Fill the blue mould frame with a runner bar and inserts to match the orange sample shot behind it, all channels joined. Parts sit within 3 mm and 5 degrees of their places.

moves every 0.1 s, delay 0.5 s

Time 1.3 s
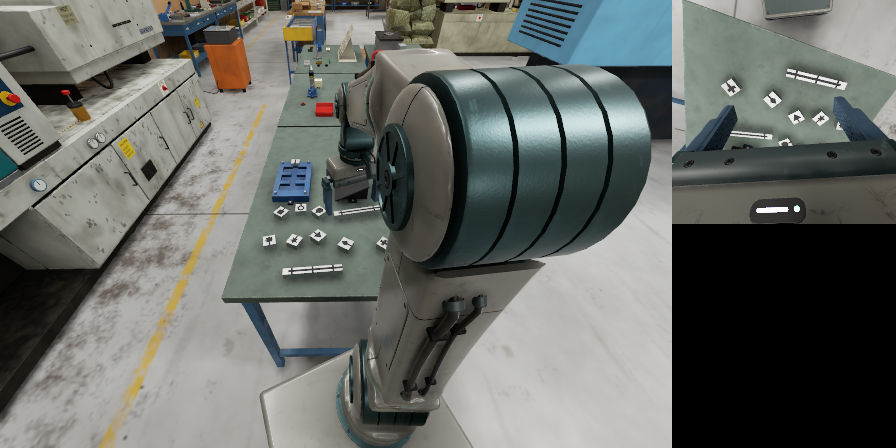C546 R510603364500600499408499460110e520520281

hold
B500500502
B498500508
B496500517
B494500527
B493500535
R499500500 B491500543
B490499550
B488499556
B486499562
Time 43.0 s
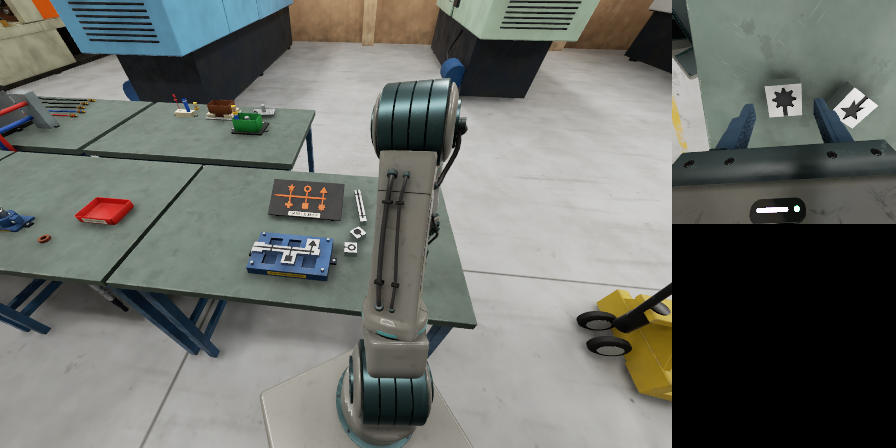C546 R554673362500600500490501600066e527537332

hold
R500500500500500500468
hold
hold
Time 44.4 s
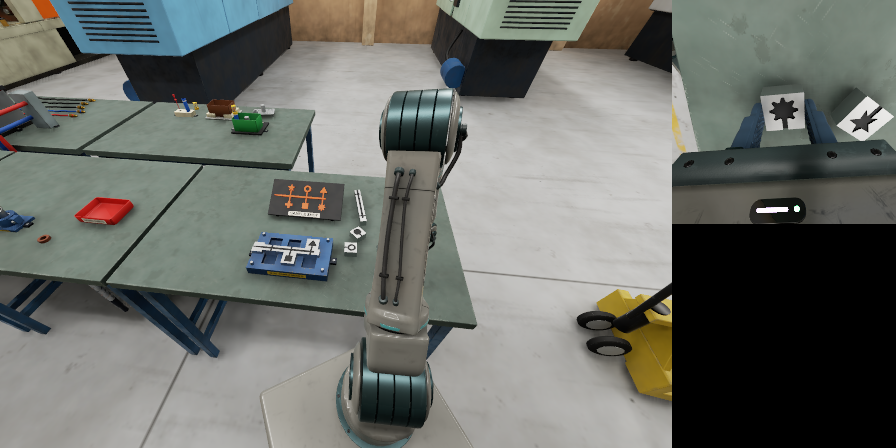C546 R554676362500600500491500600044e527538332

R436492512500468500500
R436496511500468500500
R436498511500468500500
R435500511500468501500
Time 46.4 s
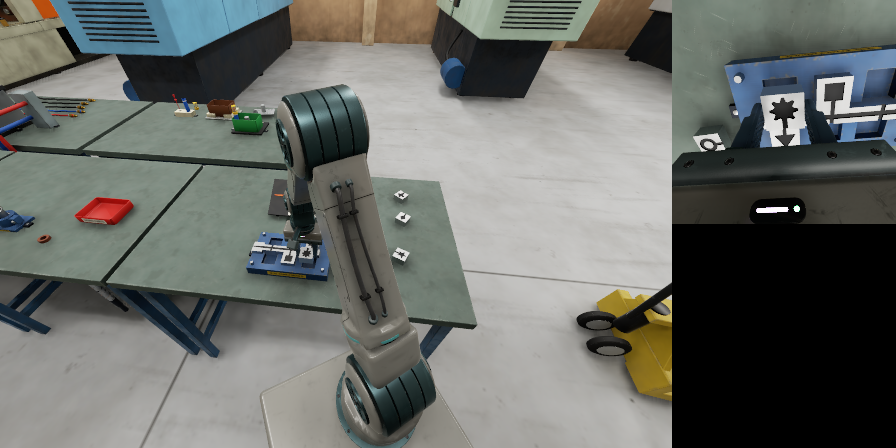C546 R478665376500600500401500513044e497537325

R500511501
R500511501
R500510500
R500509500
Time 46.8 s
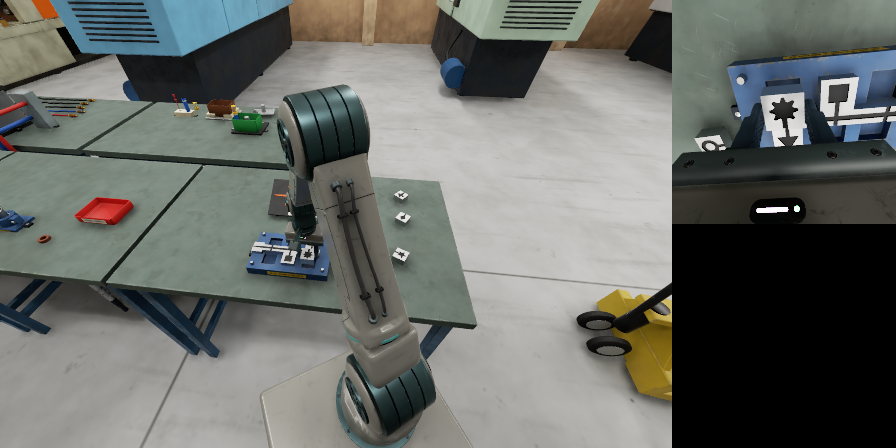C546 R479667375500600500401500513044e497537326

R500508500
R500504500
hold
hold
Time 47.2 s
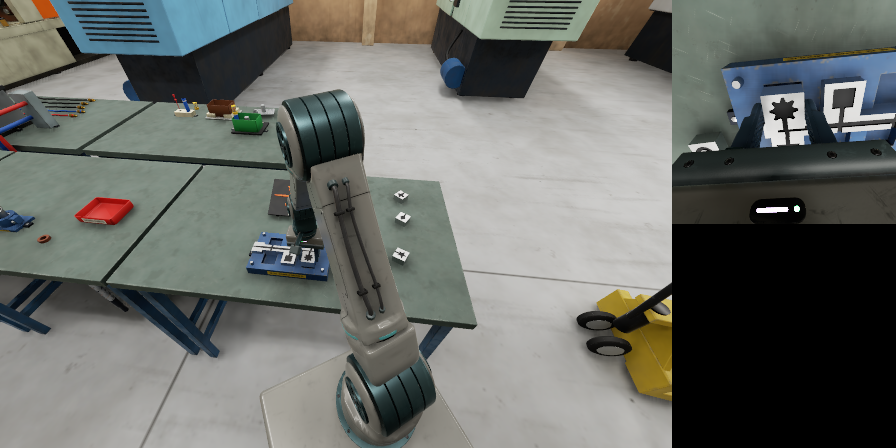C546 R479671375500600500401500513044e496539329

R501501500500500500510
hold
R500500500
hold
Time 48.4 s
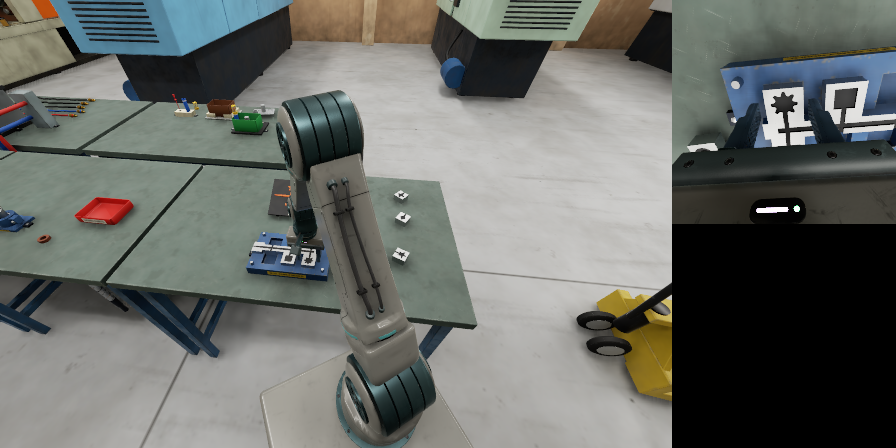C546 R479670376500600500401500514054e496540329

R537501518500546500503
R536502517500545500500
R533504516500540500500
R527508513500532500500
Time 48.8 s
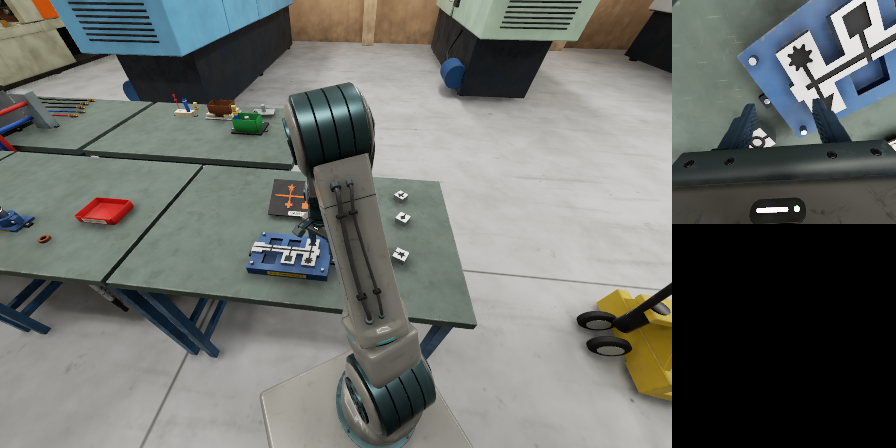C546 R492663382500600500423500564063e499536326

R519512509500522500500
R509514504500511500500
R503512502501504500500
hold
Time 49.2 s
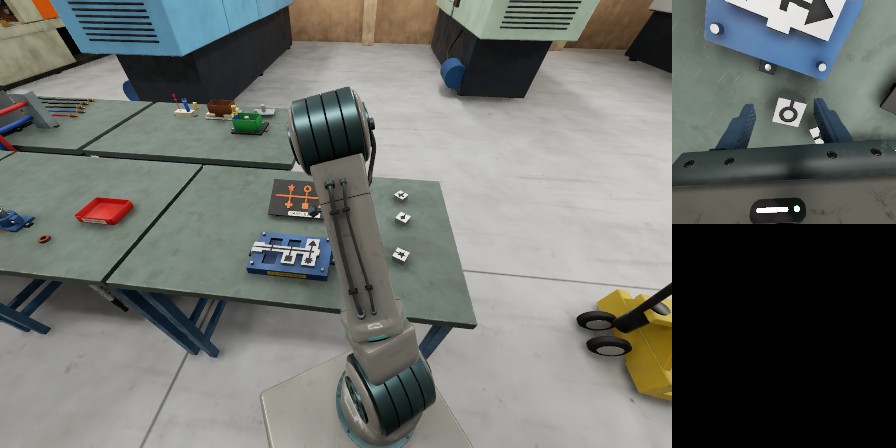C546 R507664389500600500479500598066e499539331

hold
R500500499
hold
R500504500
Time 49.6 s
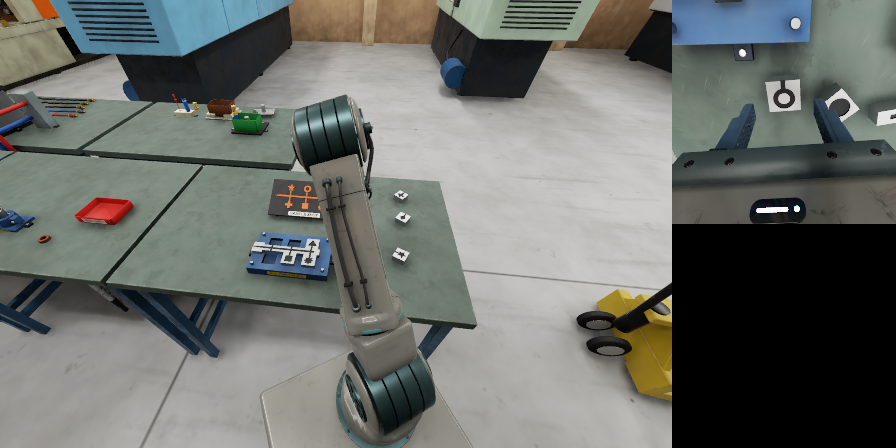C546 R514669393500600500507500600066e499544337

R500510500
R500516500
R500519499
R499518499
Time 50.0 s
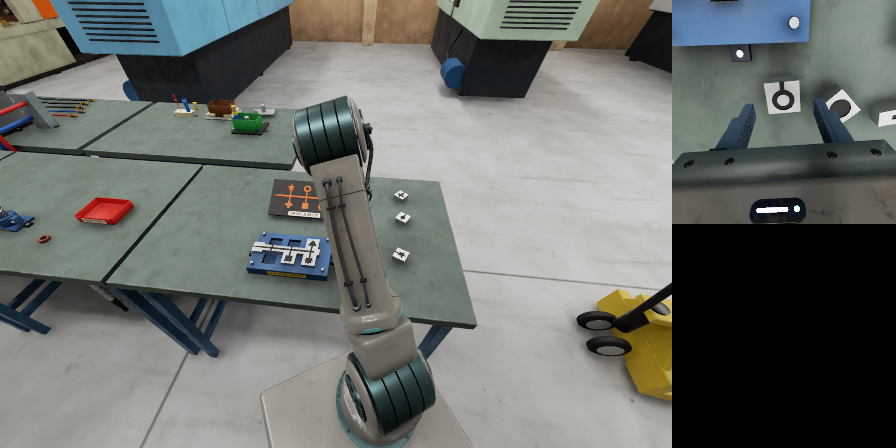C546 R514670393500600500507500600066e499544337

R500514499
R500508500
hold
hold
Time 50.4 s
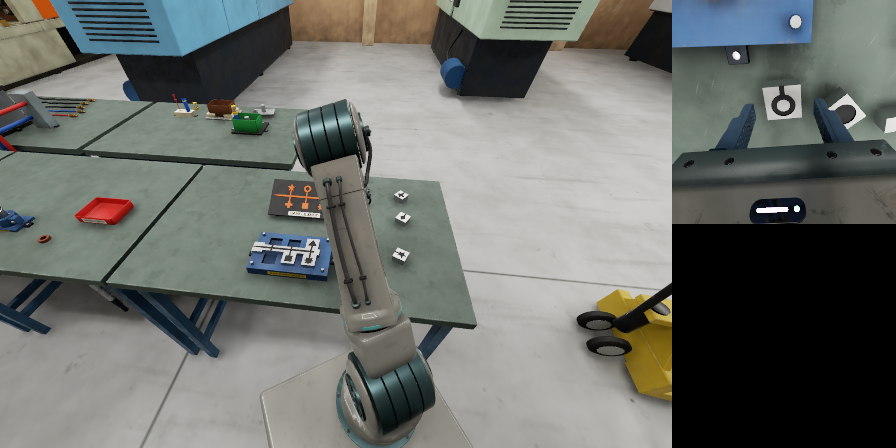C546 R514675393500600500507500600066e499546339

R500499500500500500468
hold
hold
hold
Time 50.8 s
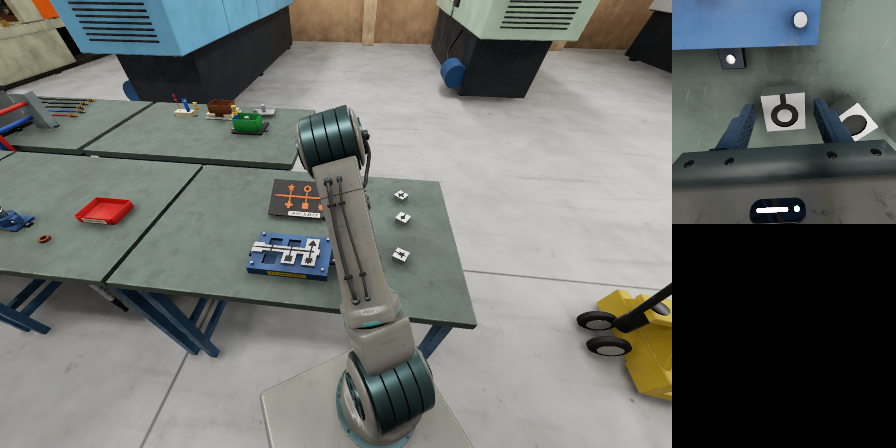C546 R514680392500600500507500600066e499550343

hold
hold
R500489500
R499476500500499500500
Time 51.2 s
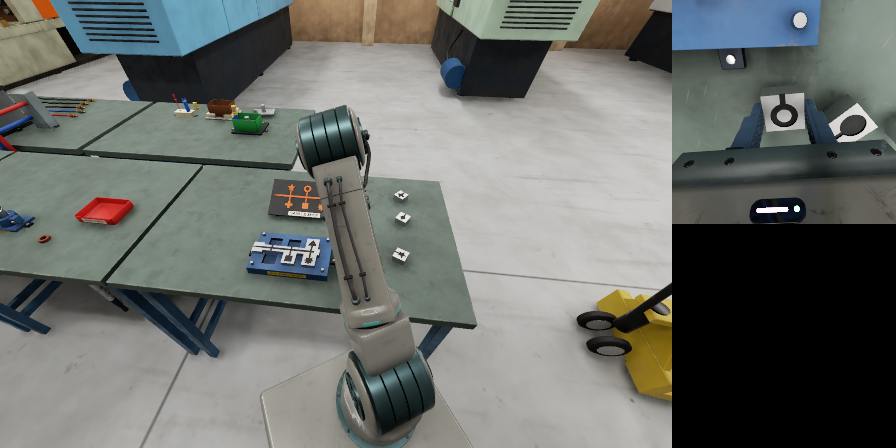C546 R514680392500600500507500600043e499550343

R493461500500494500500
R484452500500487500500
R470459502500475500500
R458473503500464500500
R451487504500458500500
R449494503500457500500
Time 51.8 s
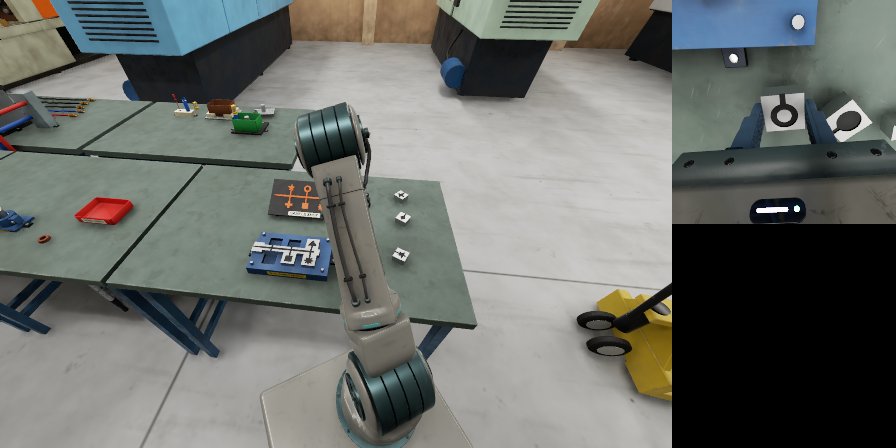C546 R514675392500600500507500600044e499547340

R449498503500457500500
R450500503500457500500
R452501503500458500500
R455503503500461501500
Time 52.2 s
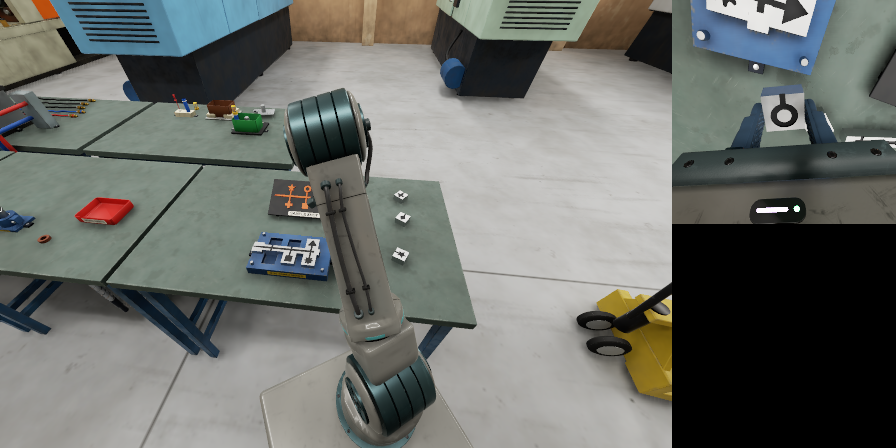C546 R502660393500600500473500596044e497540331

R463506502500468501500
R473511501500476500500
R485513500500487500500
R494512500
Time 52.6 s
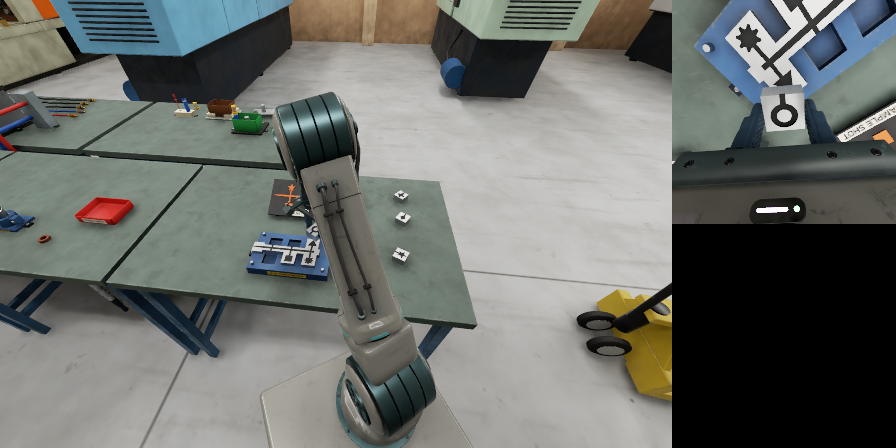C546 R481659394500600500421500561044e494541330

R500506500
R501501500500500500500
hold
hold
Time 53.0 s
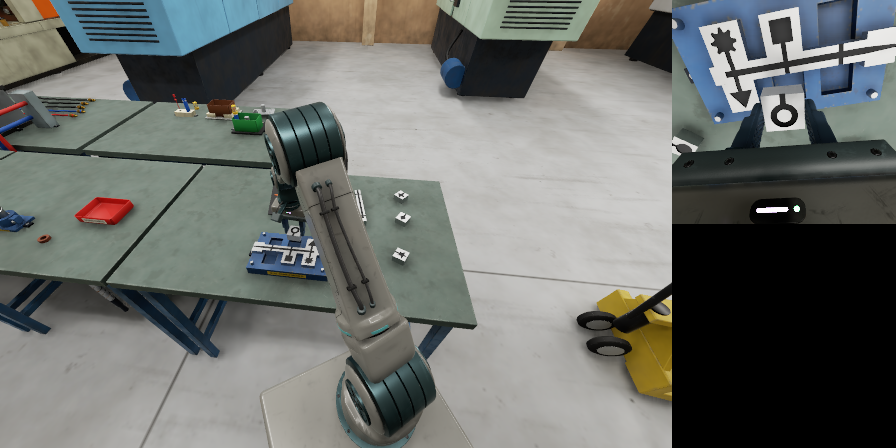C546 R464663395500600500401500514044e489546335

R501502498
R501506496
R500510496
R500511498
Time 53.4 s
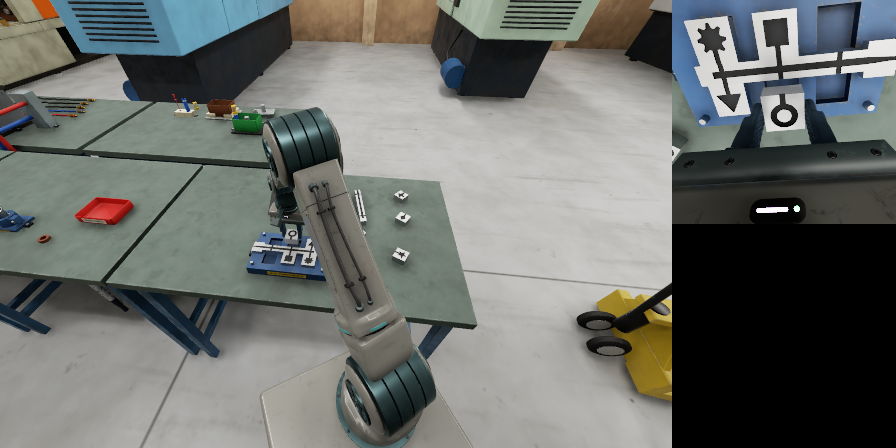C546 R464666395499600499401499513044e489547336

R500512500
R500511500
R500509500
R500507500501500501500
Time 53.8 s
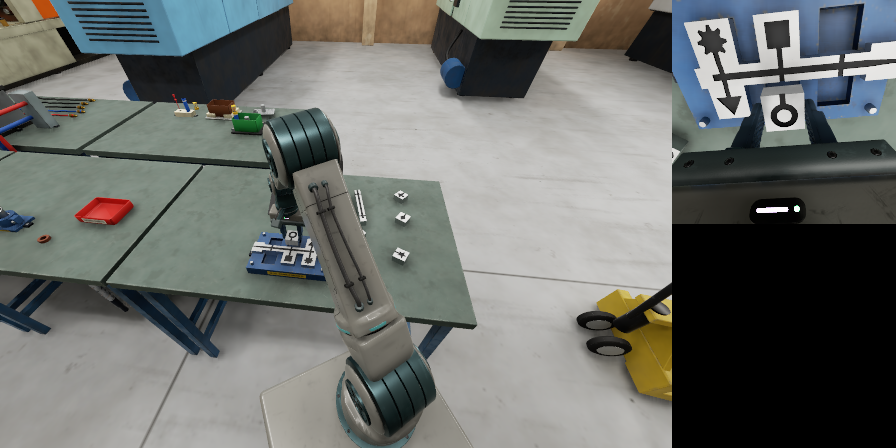C546 R464667395499600499401500513044e488548336

R501504499
R501500499500500500500
hold
R500499500
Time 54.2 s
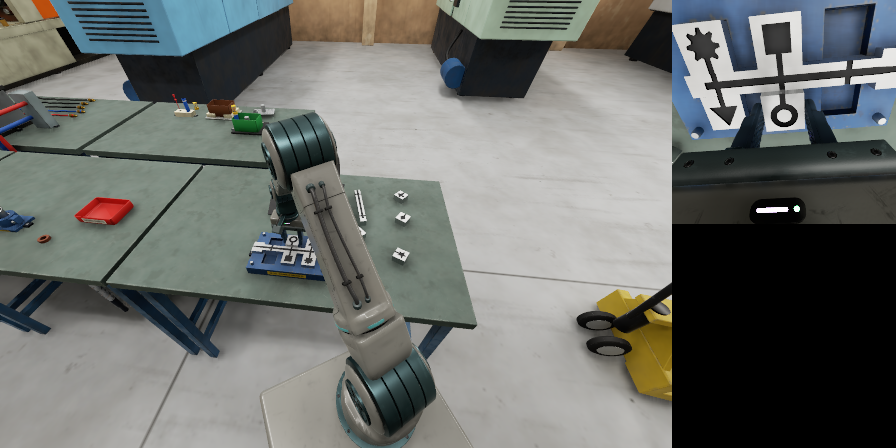C546 R464673394500600499401500513044e487551339

R500500500500500500510
hold
hold
hold
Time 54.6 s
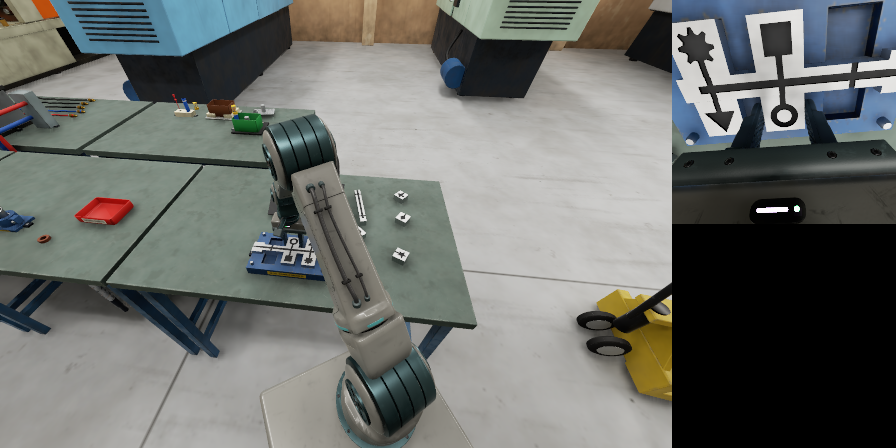C546 R464675394499600500401499513044e487551339

R500498499
R500489499
R503480499500502500500
R518474498500511500503
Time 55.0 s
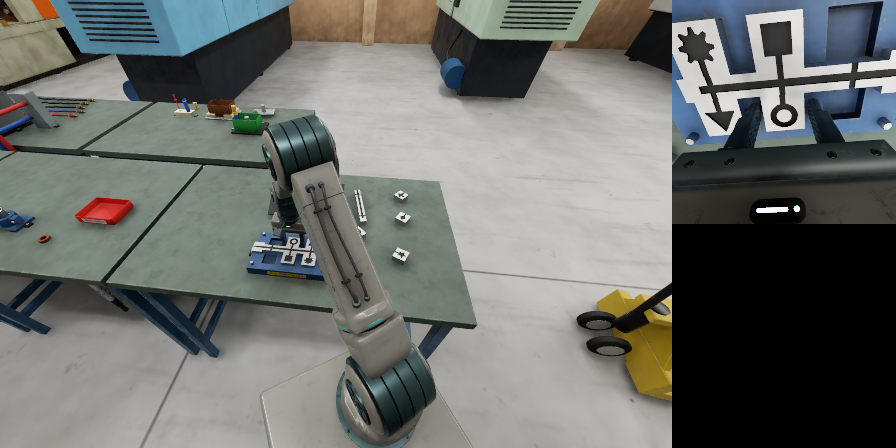C546 R464675394499600500401499513054e487551339

R536474497500522500505
R551482496500531500500
R559491494500536500503
R562497494500539500500
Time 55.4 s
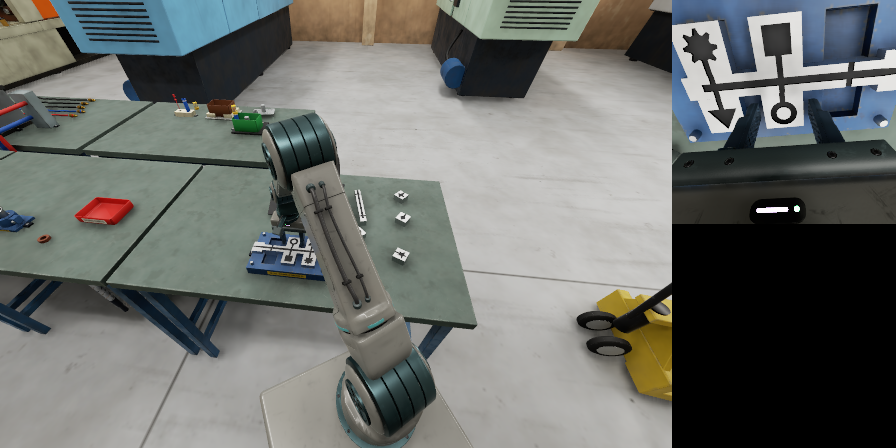C546 R464672394499600500401499513054e487550338

R562498494500539500500
R563499493499539500500
R563499494499539500503
R562500494500539500500
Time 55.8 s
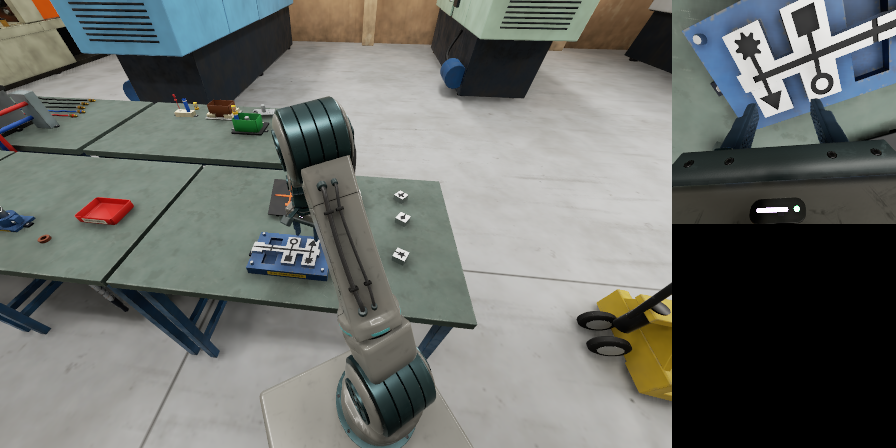C546 R480663393499600500411499546062e493543333

R562501494500539499500
R562501493500539499500
R562502493500538500500
R560503493500537500500
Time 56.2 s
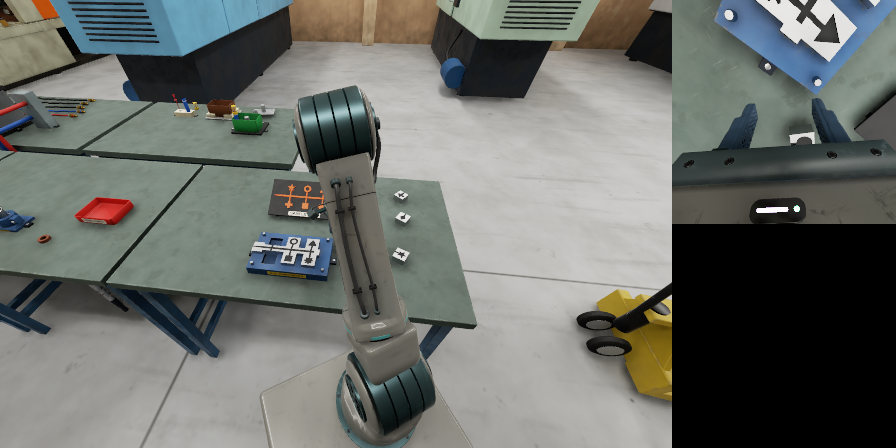C546 R510662390499600500458499591065e503538331

R555505494500534500500
R544509496500527500500
R532513497500520500500
R518514498500511500500
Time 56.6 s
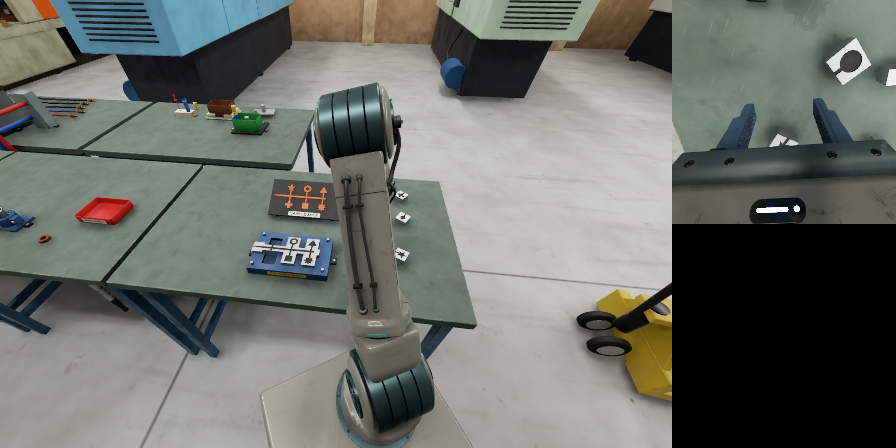C546 R533662387500600501507499600065e508539332

R507512499500504500500
R501507500
R499503500500500499500
hold
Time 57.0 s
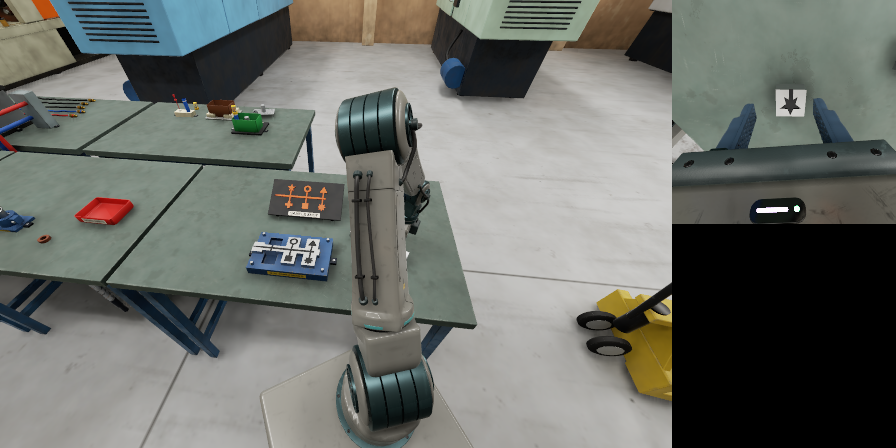C546 R555666385500600500553500585065e516543340

hold
R500506501
R500513501
R501519501
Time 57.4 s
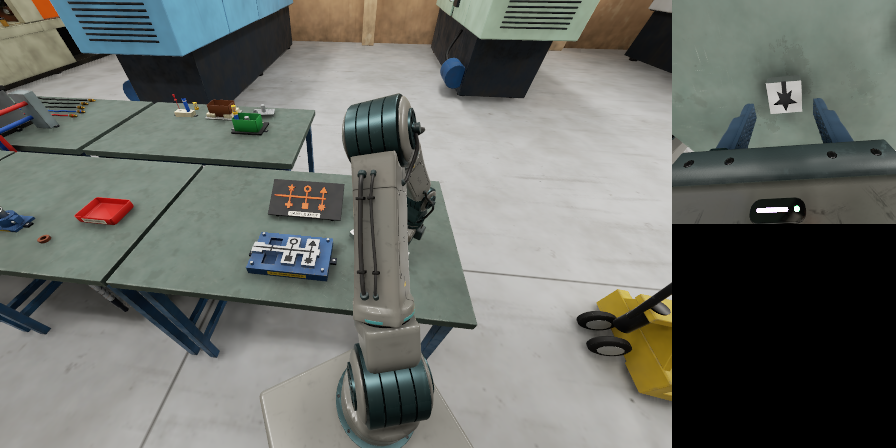C546 R557670385500600500556500583065e517545342

R501520500
R500516500
R500510500
R500504500
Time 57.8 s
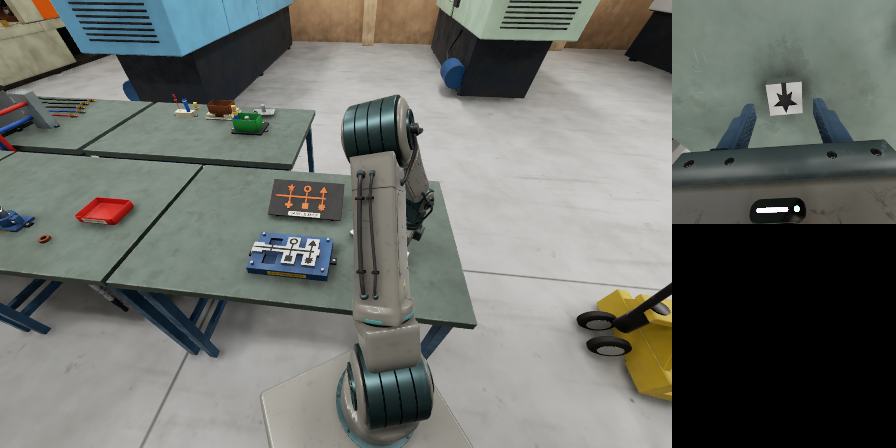C546 R557671385500600500556500583065e517546343

hold
R500500500
R500500500500500500469
hold
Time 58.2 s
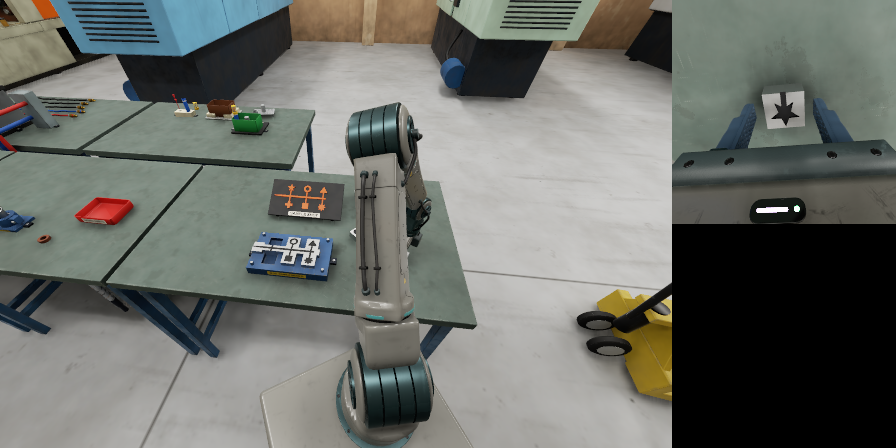C546 R557679385500600500556500583065e519550347

hold
hold
hold
hold
R500488500
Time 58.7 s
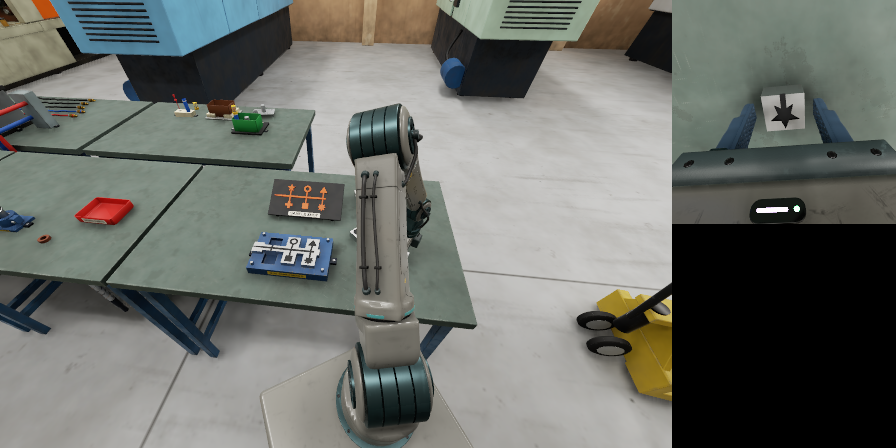C546 R557679385500600500556500583043e519550347

R498474500500499500500
R489459501500494500500
R477452502500488500500
R460459505500479500500
R445473506500472500500
R436486507500467500500
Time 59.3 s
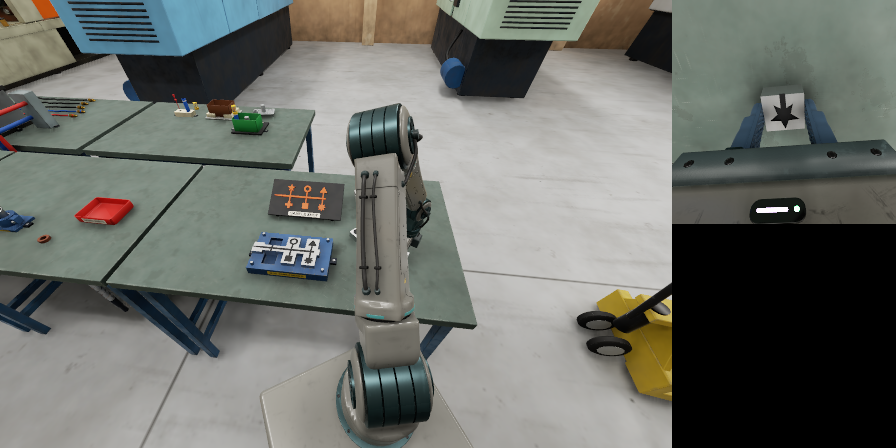C546 R557678385500600500556500583044e519550346

R433492508500465500500
R433495508500464500500
R432497508500465500500
R432498508500465500500
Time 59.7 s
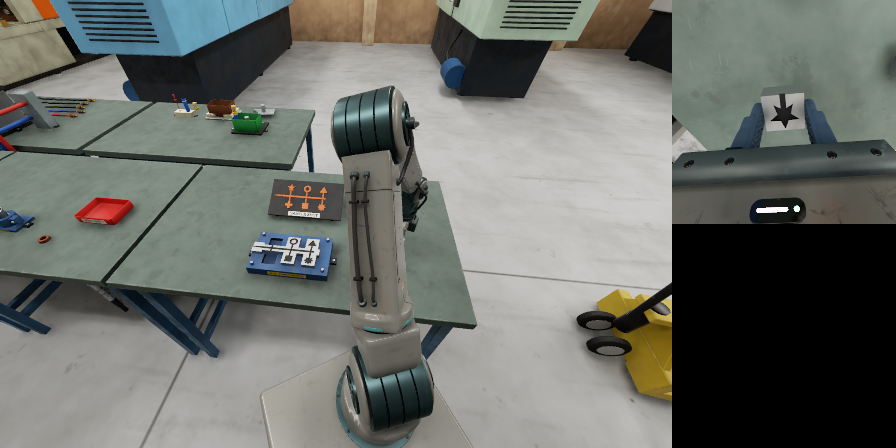C546 R547661386500600500541500591044e512540335

R433498508500465501500
R433499507500465501500
R433500507500464500500
R432501507500464500500
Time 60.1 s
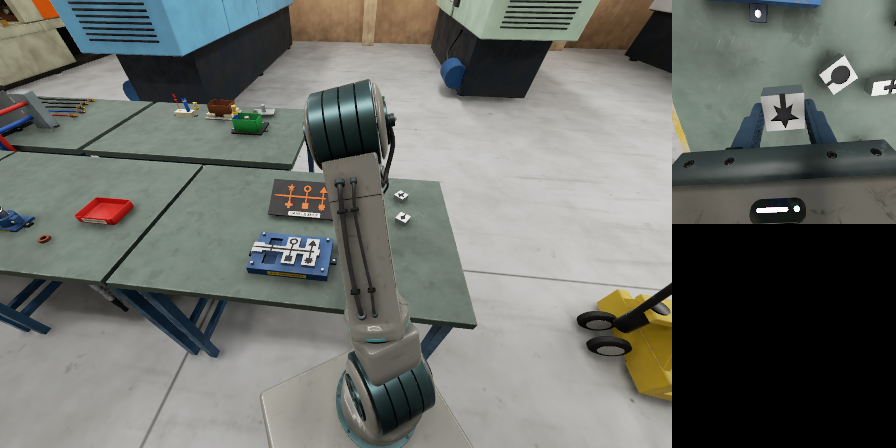C546 R520657389500600500491500600044e504537328

R433502507500465500500
R436503507500466501500
R439504507500468501500
R449507506500474500500
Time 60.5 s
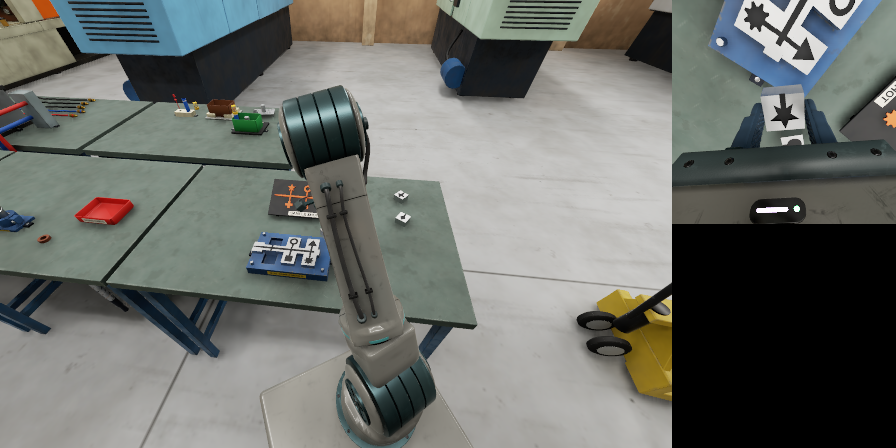C546 R488657393500600500438500578044e493540328

R462511504501480500500
R480513502501489501500
R493512501500496501500
R500507500
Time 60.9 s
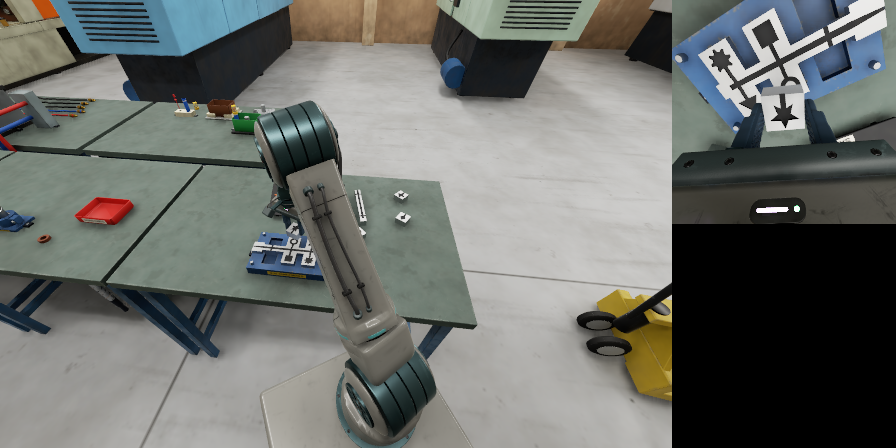C546 R464658395500600500410500543044e487544331

hold
hold
R501498500
hold
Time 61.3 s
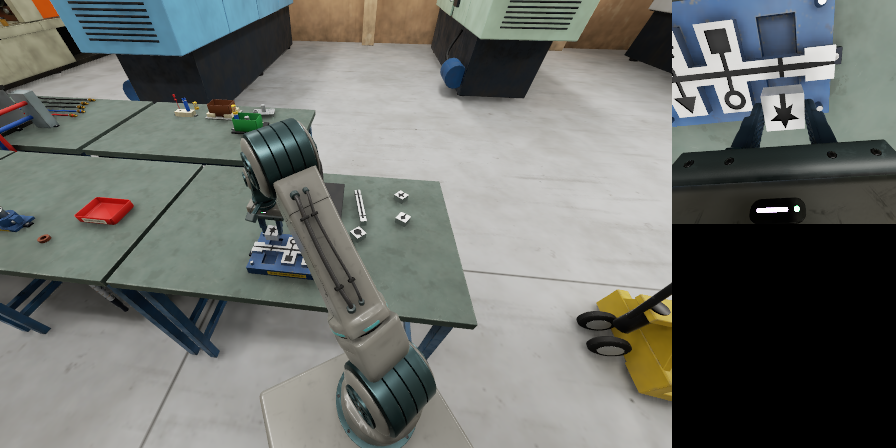C546 R447664397499600500401499513044e480552336

hold
R501503498
R502507497
R502511497
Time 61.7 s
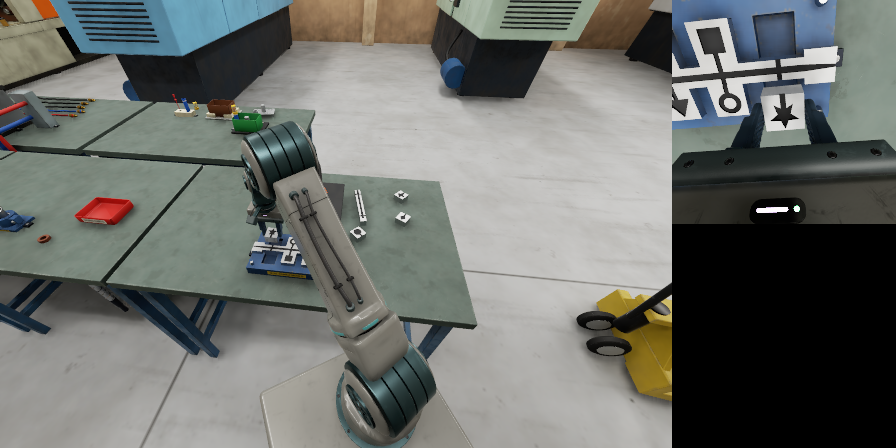C546 R447665397499600500401499513044e480553336

R501511499
R500511499
R500510500
R500509500
